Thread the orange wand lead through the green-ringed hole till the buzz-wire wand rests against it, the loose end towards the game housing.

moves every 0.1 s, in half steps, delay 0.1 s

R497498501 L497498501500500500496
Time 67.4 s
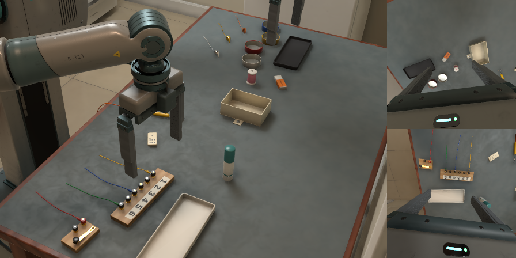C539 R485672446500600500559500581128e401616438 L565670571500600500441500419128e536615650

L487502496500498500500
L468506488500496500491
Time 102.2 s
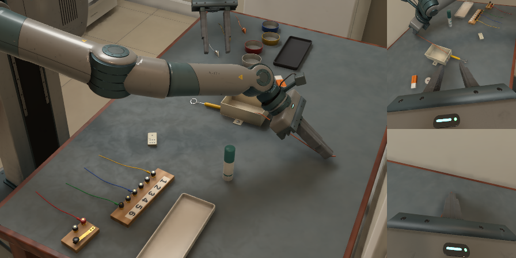C539 R589712493572564474466501406000e459651492 L521687572507571430401500490050e513632704

hold
hold
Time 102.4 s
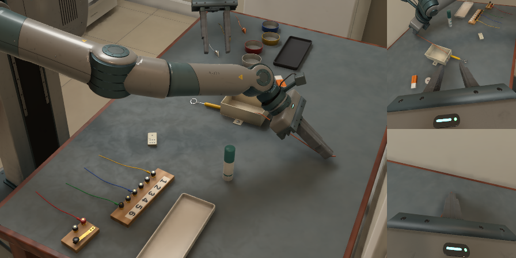C539 R589712493572564474466500406013e459651492 L521687572507571430401500490050e513632704

hold
R496488499500500500507
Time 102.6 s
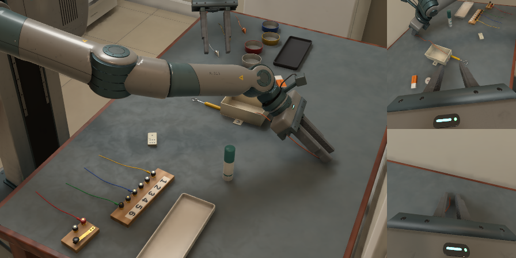C539 R590712493572564474466500406024e459651492 L521687572507571430401500490050e513632704

R494474500
R492454499500500500512
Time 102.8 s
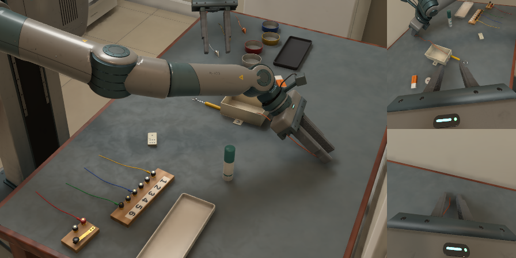C539 R590712493572564474466500406031e459651492 L521687572507571430401500490050e512632704

R487432502e499454485
R478412503500500500513
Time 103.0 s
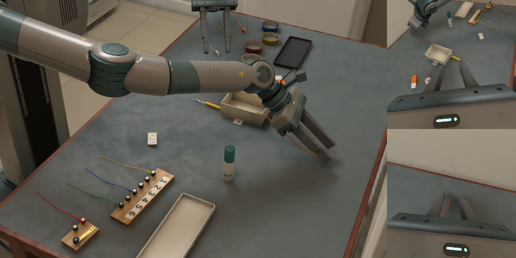C539 R589707493572564474466500406043e459648490 L521687572507571430401500490050e512632704

R469396505
R456394505500500500509
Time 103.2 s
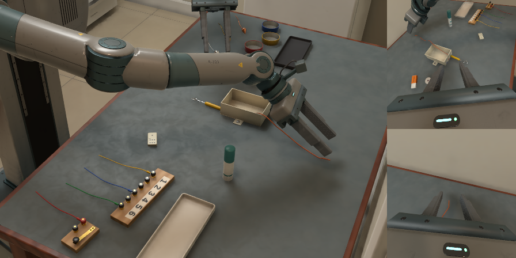C539 R588702493572564474466500406056e458645489 L521687572507571430401500490050e512632704

R449400509
R447412508500500500505
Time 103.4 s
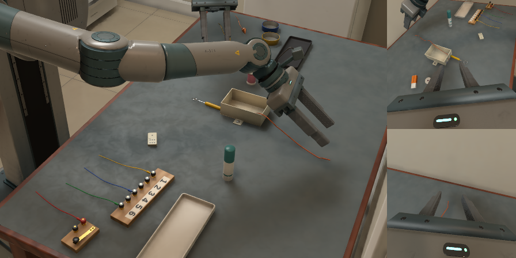C539 R585693493572564474466500406065e456639485 L521687572507571430401500490050e512632704

R451430509
R462450507
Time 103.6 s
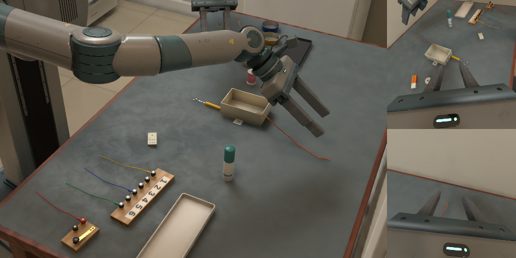C539 R581687494572564474466500406070e454634481 L521687572507571430401500490050e512632704

R475472505
R487486502
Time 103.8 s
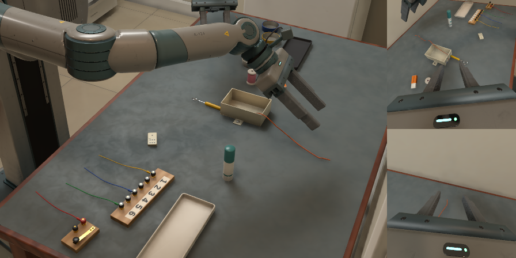C539 R578683495572564474466500406070e452631478 L521687572507571430401500490050e512632704

hold
hold
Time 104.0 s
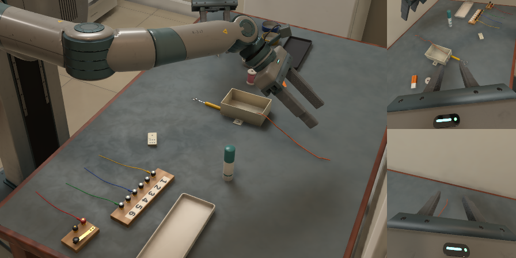C539 R577682495572564474466500406070e451630477 L521687572507571430401500490050e512632704

hold
hold
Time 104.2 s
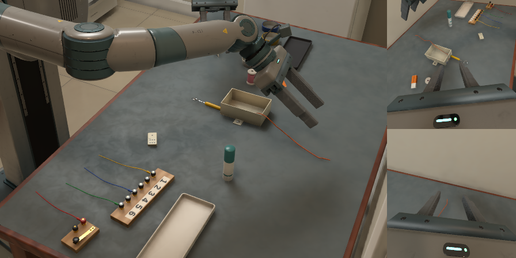C539 R577682495572564474466500406070e451630477 L521687572507571430401500490050e512632704

hold
hold
